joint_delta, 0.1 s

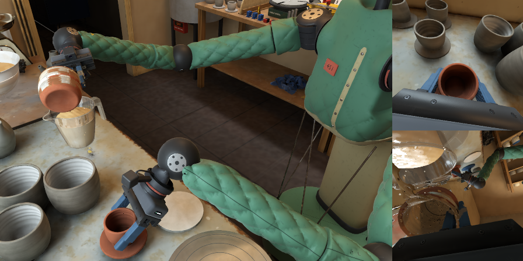R joints 69 31 -42 69 -55 75 128, 977 -146 212, 1 97 -23, -99 4 13, 8. L joints 56 34 -41 97 -152 83 42, 984 248 50, 73 6 -68, 8 -100 0, 67. Torso joints 570. Base. Camera 1007 713 629, -33 -74 -58, -91 40 1

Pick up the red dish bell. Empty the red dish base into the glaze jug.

R487503509509538470588493 L519500509507513524501490 B500500500
